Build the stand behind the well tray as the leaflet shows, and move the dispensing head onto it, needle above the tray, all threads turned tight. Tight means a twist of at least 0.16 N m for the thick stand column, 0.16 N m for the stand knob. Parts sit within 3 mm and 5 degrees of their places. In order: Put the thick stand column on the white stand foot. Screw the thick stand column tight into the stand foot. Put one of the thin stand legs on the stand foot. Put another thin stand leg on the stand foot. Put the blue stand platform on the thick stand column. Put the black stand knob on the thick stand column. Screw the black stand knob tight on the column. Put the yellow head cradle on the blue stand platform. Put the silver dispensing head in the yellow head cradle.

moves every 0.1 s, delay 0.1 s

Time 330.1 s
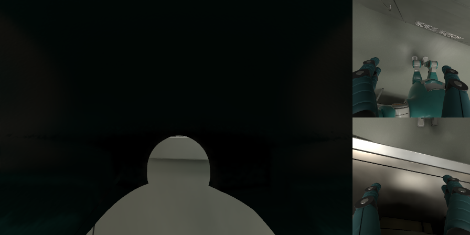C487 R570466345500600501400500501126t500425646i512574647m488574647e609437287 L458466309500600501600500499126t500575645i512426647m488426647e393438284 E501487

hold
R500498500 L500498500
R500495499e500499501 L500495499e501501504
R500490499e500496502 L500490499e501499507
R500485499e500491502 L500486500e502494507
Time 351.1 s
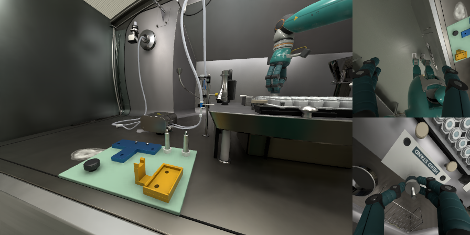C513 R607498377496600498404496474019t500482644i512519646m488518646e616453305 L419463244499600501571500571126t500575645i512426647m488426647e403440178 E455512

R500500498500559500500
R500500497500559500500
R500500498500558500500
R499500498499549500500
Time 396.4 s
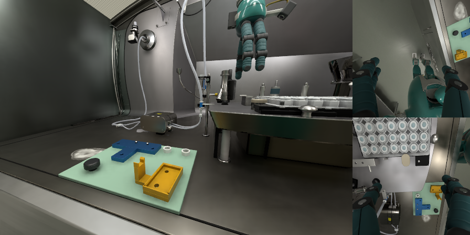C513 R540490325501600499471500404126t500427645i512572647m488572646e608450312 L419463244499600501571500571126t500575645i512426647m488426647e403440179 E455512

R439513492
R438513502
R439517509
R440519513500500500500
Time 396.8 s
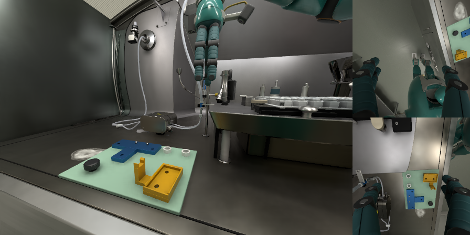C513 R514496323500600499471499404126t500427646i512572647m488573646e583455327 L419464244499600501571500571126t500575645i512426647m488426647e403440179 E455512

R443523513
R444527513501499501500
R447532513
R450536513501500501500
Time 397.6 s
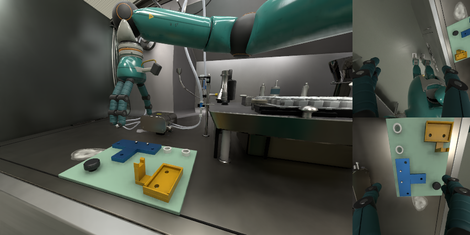C513 R470521332501600499472499404126t500427646i512572647m488573646e543471332 L419463244499600501571500571126t500575645i512426647m488426647e404440178 E455512

R490524504
R497523502e498507500
R500514501
R500504501
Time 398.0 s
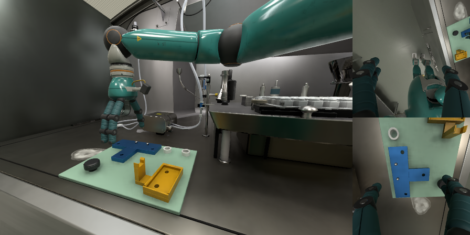C513 R466531333500600499472499404126t500427646i512572647m488573646e541474332 L419463244499600501571500571126t500575645i512426647m488426647e403440178 E455512

R500500500501500500500
R500500500
hold
hold
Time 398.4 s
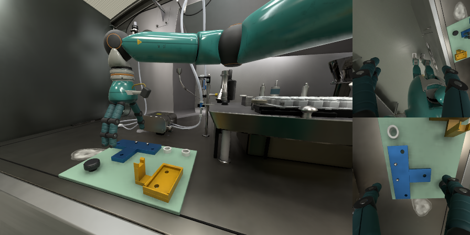C513 R466532333500600500472500404126t500427646i512572647m488573646e541474332 L419463244499600501571500571126t500575645i512426647m488426647e403440178 E455512

hold
R500510500
R501519499
R501524499
R501522500500501500500
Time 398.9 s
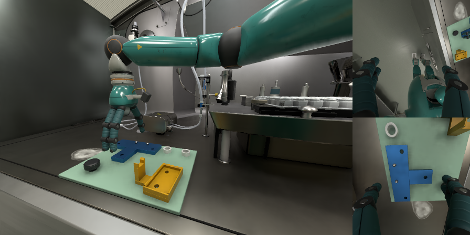C513 R466537333500600500472500404126t500427646i512572647m488573646e541478332 L419464244499600501571500571126t500575645i512426647m488426647e403440178 E455512

R500518500
R500512500
R500506500
hold
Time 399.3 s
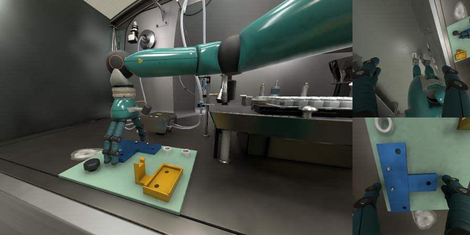C513 R466544333500600500471500404126t500427646i512572647m488573646e541480332 L419463244499600501571500571126t500575645i512426647m488426647e403440178 E455512

hold
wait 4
Rt500508500i500492500m500491500
R500501500500500501500t500511500i500488500m500487500
Rt500511499i500489500m500488500
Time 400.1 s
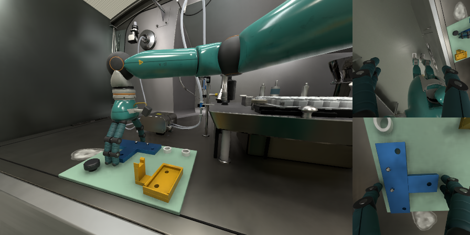C513 R466544333500600500471500404113t500434646i512564647m488564647e541481332 L419463244499600501571500571126t500575645i512426647m488426647e403440178 E455512

R500501500t500508500i500491500m500495500
Rt500501502i500497501m500496501
Rt500514504i500487502m500486502
Rt500528503i500478502m500476502
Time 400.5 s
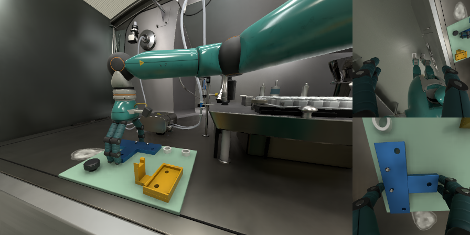C513 R466544333499600500471500404108t500436647i512561647m488561647e541481332 L419463244499600501571500571126t500575645i512426647m488426647e403440179 E455512

R500499501t500533502i500475502m500474502
R500487501t500534500i500473500m500472500
R501472500t500535499
R502460499
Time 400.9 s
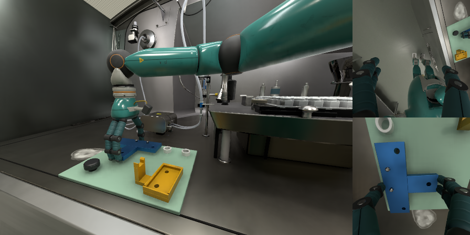C513 R466539333499600500471500404105t500437647i512559647m488559647e542478332 L419463244499600501571500571126t500575645i512426647m488426647e403440178 E455512

R507456497500498500500
R515454494500488500500
R524454490500478499500
R533455487499472499500
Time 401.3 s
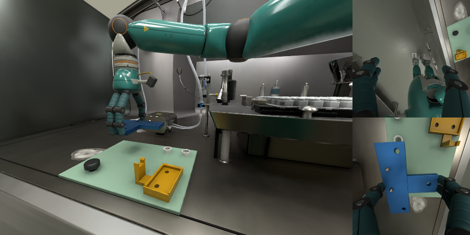C513 R472520330499600500487500401105t500437646i512560647m488559647e547469333 L419463244499600501571500571126t500575645i512426647m488426647e404440178 E455512

R539457485499470500500
R544463484500470500500
R547469482500470500500
R548476482499469499500
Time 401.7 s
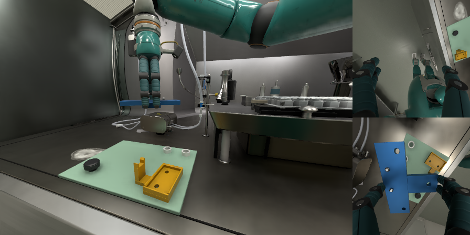C513 R491504324499600500531501405105t500437646i512560647m488559647e564461332 L419463244499600501571500571126t500575645i512426647m488426647e403440178 E455512

R550480482499468499500
R553483481499467499500
R556485482500467500500
R557486488500468500500
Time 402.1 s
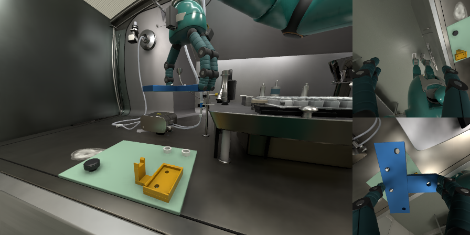C513 R513496316499600500572501431105t500437646i512560647m488559647e586457327 L419463244499600501571500571126t500575645i512426647m488426647e403440178 E455512

R558486494499468499500
R556487503499467499500
R554489511499467500500
R552490519499467500500e544486452
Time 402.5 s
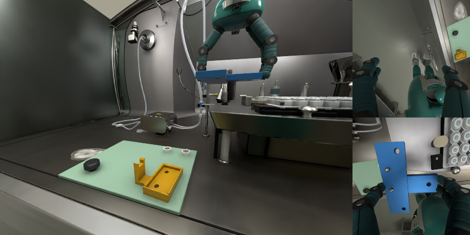C513 R538491317499600500596501473105t500437646i512560647m488559647e611449309 L419463244499600501571500571126t500575645i512426647m488426647e403440178 E455512

R549490525500467500500
R548490531500467500500
R548491536500468500500
R547491538500468500500
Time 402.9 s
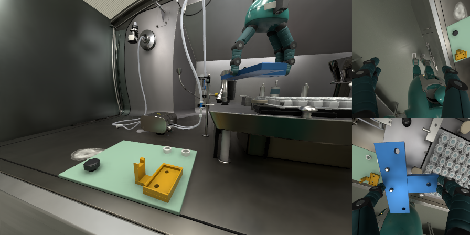C513 R559488330499600499598501521105t500437646i512560647m488559647e622446293 L419463244499600501571500571126t500575645i512426647m488426647e403440178 E455512

R546491538500468500500
R546491539501468500500
R546491539501468500500e501505502
R546491539501468500500e498506508
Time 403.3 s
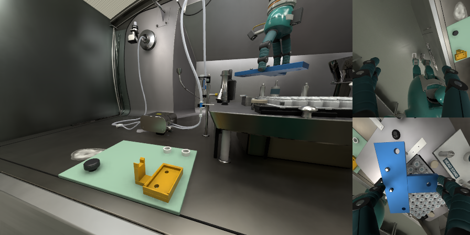C513 R579484347499600499577501563105t500437646i512560647m488559647e624447291 L419463244499600501571500571126t500575645i512426647m488426647e403440178 E455512

R545492539500468500500
R544492538501469500500
R540494535501471499500
R530497526501478499500
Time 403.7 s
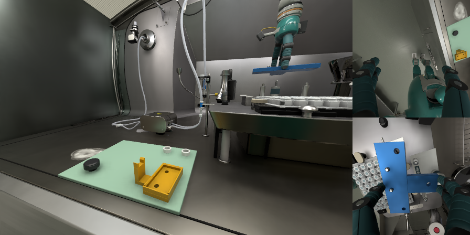C513 R598481363499600500542501591105t500437646i512560647m488559647e621448296 L419463244499600501571500571126t500575645i512426647m488426647e403440178 E455512

R518501517500485499500
R509506509
R504511505
R501508502501500500500
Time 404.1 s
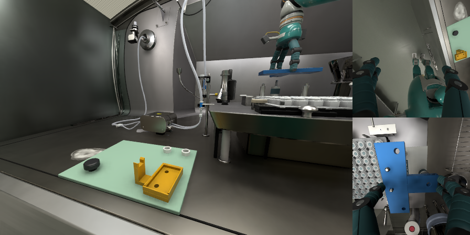C513 R604484368500600499529501596105t500437646i512560647m488559647e619449299 L419463244499600501571500571126t500575645i512426647m488426647e403440178 E455512

hold
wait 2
R500499500
hold
hold
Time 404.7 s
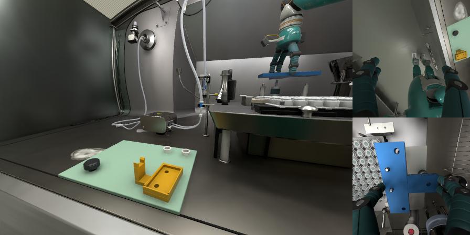C513 R604485368500600500529500596105t500437646i512560647m488559647e620449298 L419463244499600501571500571126t500575645i512426647m488426647e403440178 E455512

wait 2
R501501499499499500500
R501504499
R501505500499500500500
R501505500
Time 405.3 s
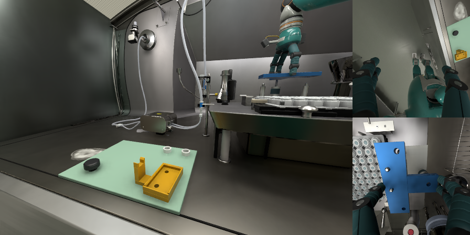C513 R604486368500600499529501596105t500437646i512560647m488559647e620449298 L419463244499600501571500571126t500575645i512426647m488426647e403440178 E455512

hold
hold
R499499500
hold
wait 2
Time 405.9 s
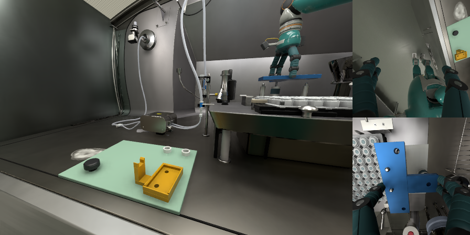C513 R604487368500600499529501596105t500437646i512560647m488559647e620449298 L419463244499600501571500571126t500575645i512426647m488426647e403440178 E455512

R500503499
R500507499
R500508499
R500506500
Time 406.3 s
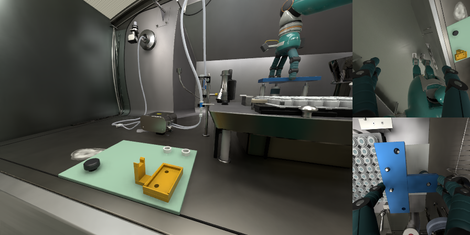C513 R604490368500600499529501596105t500437646i512560647m488559647e620449297 L419463244499600501571500571126t500575645i512426647m488426647e403440178 E455512

R500506500
R499507500
R499504500
hold
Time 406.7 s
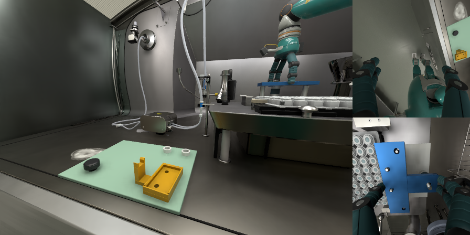C513 R604492368500600499529501596105t500437646i512560647m488559647e621449297 L419463244499600501571500571126t500575645i512426647m488426647e403440179 E455512

hold
Rt500525502i500479501m500479501
R500499500t500509501i500493501m500493501
R500498500t500499500i500501500m500501500
R499497500t500498500i500502500m500502500
R499494500t500497500i500503500m500503500
R500491500t500497500i500504500m500504500
